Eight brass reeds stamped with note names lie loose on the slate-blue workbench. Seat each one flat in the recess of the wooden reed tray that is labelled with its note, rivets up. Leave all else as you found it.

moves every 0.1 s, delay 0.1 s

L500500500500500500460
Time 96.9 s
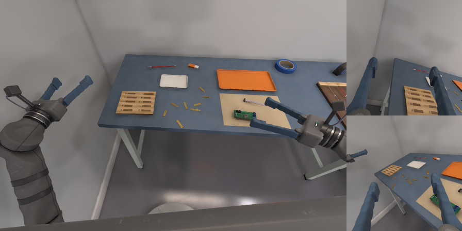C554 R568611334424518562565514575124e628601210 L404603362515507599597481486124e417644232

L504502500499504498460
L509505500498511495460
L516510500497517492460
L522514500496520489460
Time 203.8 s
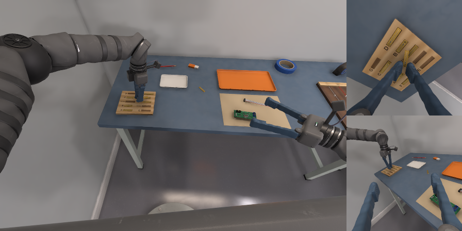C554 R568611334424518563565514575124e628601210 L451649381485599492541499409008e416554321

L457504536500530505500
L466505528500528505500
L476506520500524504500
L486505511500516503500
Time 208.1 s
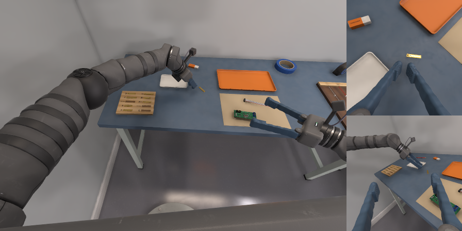C554 R568611334424518562565514575124e628601210 L522649405546583531556500417011e441575320

hold
hold
hold
L510501502501500498500
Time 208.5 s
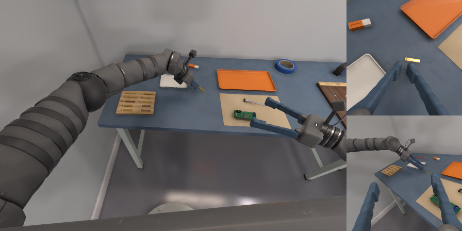C554 R568611334424518562565514575124e628601210 L523650405549580535559500419011e440576320

L520501504502500497500
L531503505504500495500
L534504507505500495500
L530507507504500494500
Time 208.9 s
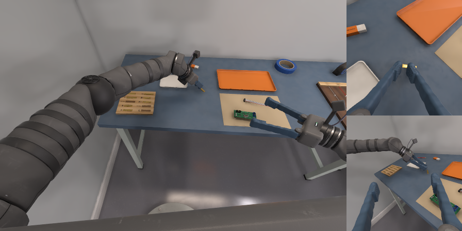C554 R568611334424518563565514575124e628601210 L530651407552577537559500419011e445578319

L524509506504500495500
L513511503
L505511501
L498508498500500501500
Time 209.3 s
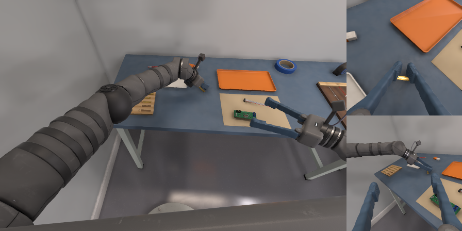C554 R568611334424518562565514575124e628601210 L538654408556573540558500419011e456583316

L492505495498500503500
L487502492497500505500
L483503489495500507500
L480503486493500509500
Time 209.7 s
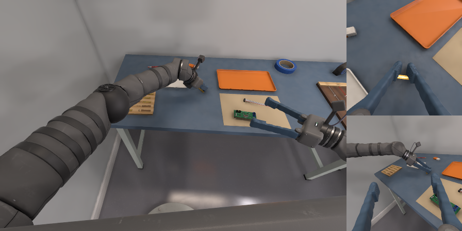C554 R568611334424518562565514575124e628601210 L535655407553575539559500419011e454583316

L477503483491500511500
L476503483492500512500
L477503485492500511500
L483503489494500508500
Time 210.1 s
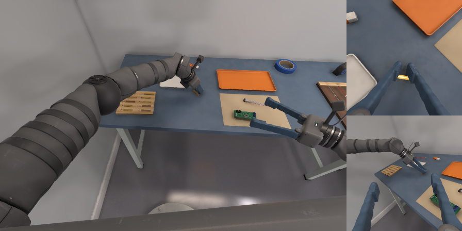C554 R568611334424518562565514575124e628601210 L528655401543585532559500419011e449578319

L488502492496500505500
L494497496497500503500
L499492499499499502494
L505490497500491500489
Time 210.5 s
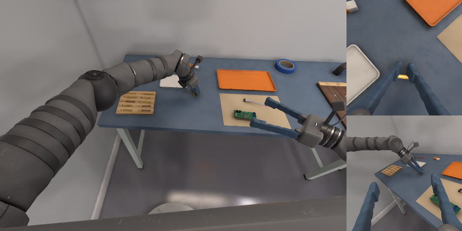C554 R568611334424518562565514575124e628601210 L525655399538588528559500419011e448575320

L511491492501481499500
L515495485502471498500e496492502
L518496482503465497500e505494501
L518498481503464497500
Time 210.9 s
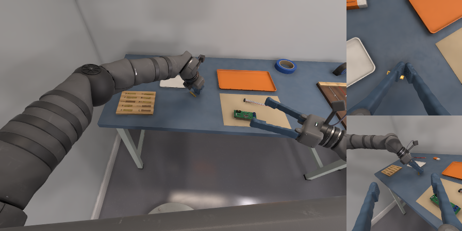C554 R568611334424518562565514575124e628601210 L528653396531588537576500435000e446571321

L516498484503467498500
L510499490502477499500
hold
L501500499501496500500
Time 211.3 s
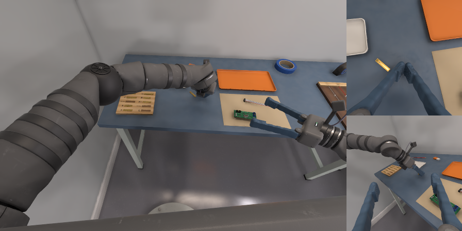C554 R568611334424518562565514575124e627601210 L533652391518586548594500465000e452570320

hold
hold
hold
L494500506
L489500512
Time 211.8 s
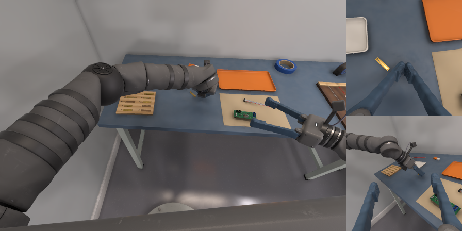C554 R568611334424518562565514575124e628601210 L533652391517585549594500467000e453570320

L486503515
L488507514
L493510509
L495511504499500500500
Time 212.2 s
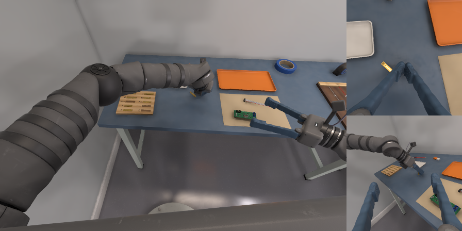C554 R568611334424518562565514575124e628601210 L529653395517585549594500467000e452571320

L494509497498500501500
L491505493497500501500
L486502492495500502500
L483503492494500502500
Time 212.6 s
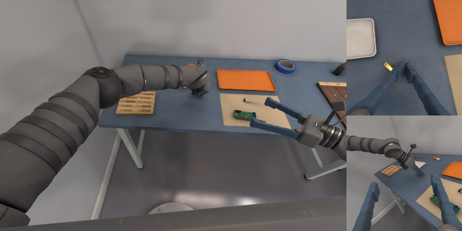C554 R568611334424518562565514575124e628601210 L527656395517586548594500466000e451572320

L480503494493500503500
L480503496493500503500
L481503499493500503500
L483502500494500503500
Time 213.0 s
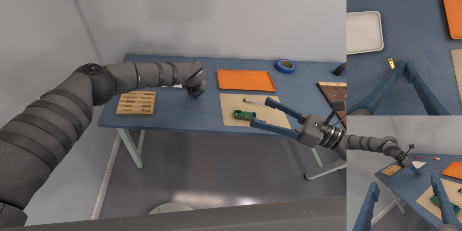C554 R568611334424518562565514575124e628601211 L522656393515590541594499466000e447571321

L490497501
L498491500499498501500
L506488498502492500500
L511489495505485499500
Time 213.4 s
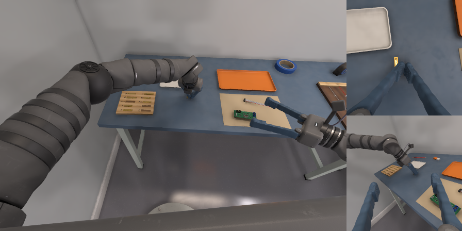C554 R568611334424518562565514575124e628601210 L518655393513592537594500467000e446569321

L512494493507479498500
L512496494508478498500
L509498495506484499500
hold
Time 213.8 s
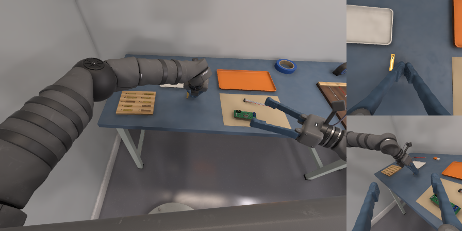C554 R568611334424518562565514575124e628601210 L522653391506589545599500487000e450567321

hold
hold
hold
L493499507499500500500
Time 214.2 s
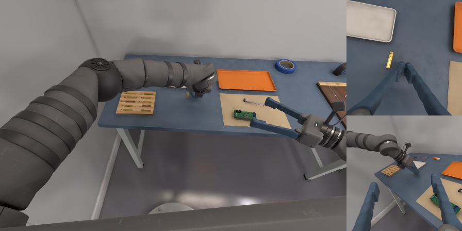C554 R568611334424518562565514575124e628601210 L523652390503588548600500494000e452567321

L486498515497500500500
L479499524495500501500
L477501527494500501500
L479505525495500500500
